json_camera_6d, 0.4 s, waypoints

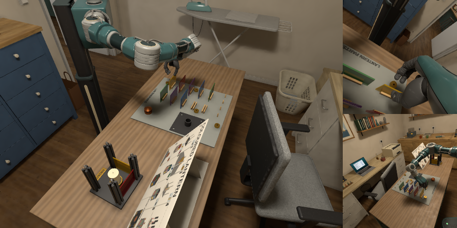R 2 -240 1163, -2 72 70, -88 -35 33, 24, tips 15 27 124, 24 66 125, 6 66 125, -10 40 66, -21 39 60. Base. Camera 769, 2 -71 -70
{"arm": {"position": [0.002, -0.240, 1.163], "rotation": [-0.480, 0.605, -0.636, -0.877, -0.346, 0.333], "gripper": 0.024, "thumb": [0.015, 0.027, 0.124], "index": [0.024, 0.066, 0.125], "middle": [0.006, 0.066, 0.125], "ring": [-0.010, 0.040, 0.066], "little": [-0.021, 0.039, 0.060]}, "base": [0.000, 0.000, 0.000]}

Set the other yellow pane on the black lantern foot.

{"arm": {"position": [0.005, -0.236, 1.186], "rotation": [-0.410, 0.635, -0.655, -0.912, -0.294, 0.285], "gripper": 0.024, "thumb": [0.015, 0.027, 0.124], "index": [0.024, 0.066, 0.125], "middle": [0.005, 0.066, 0.125], "ring": [-0.010, 0.040, 0.066], "little": [-0.021, 0.039, 0.059]}, "base": [0.000, 0.000, 0.000]}
